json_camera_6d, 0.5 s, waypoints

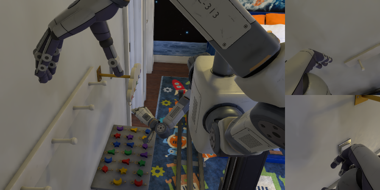R -38 114 1523, -36 -5 93, -62 -73 -28, 28, tips 15 17 124, 15 76 125, 6 44 74, -10 40 66, -21 39 60. L -100 -42 440, 0 84 54, 100 0 0, 96, tips 15 12 123, 21 -106 124, 4 -106 125, -13 -107 122, -28 -104 102. Base. Camera 1120, 0 -85 -53
{"right": {"position": [-0.038, 0.114, 1.523], "rotation": [-0.698, 0.677, -0.235, -0.618, -0.735, -0.280], "gripper": 0.028, "thumb": [0.015, 0.017, 0.124], "index": [0.015, 0.076, 0.125], "middle": [0.006, 0.044, 0.074], "ring": [-0.010, 0.040, 0.066], "little": [-0.021, 0.039, 0.060]}, "left": {"position": [-0.100, -0.042, 0.440], "rotation": [0.005, -0.535, 0.845, 1.000, 0.002, -0.005], "gripper": 0.096, "thumb": [0.015, 0.012, 0.123], "index": [0.021, -0.106, 0.124], "middle": [0.004, -0.106, 0.125], "ring": [-0.013, -0.107, 0.122], "little": [-0.028, -0.104, 0.102]}, "base": [0.000, 0.000, 0.000]}

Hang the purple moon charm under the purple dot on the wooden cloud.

{"right": {"position": [-0.055, 0.111, 1.641], "rotation": [-0.877, 0.284, -0.387, -0.391, -0.891, 0.232], "gripper": 0.028, "thumb": [0.015, 0.017, 0.125], "index": [0.015, 0.076, 0.125], "middle": [0.006, 0.044, 0.074], "ring": [-0.010, 0.040, 0.065], "little": [-0.021, 0.039, 0.059]}, "left": {"position": [-0.100, -0.042, 0.440], "rotation": [0.005, -0.535, 0.845, 1.000, 0.002, -0.005], "gripper": 0.096, "thumb": [0.015, 0.012, 0.123], "index": [0.021, -0.106, 0.124], "middle": [0.004, -0.106, 0.125], "ring": [-0.013, -0.107, 0.122], "little": [-0.028, -0.104, 0.102]}, "base": [0.000, 0.000, 0.000]}
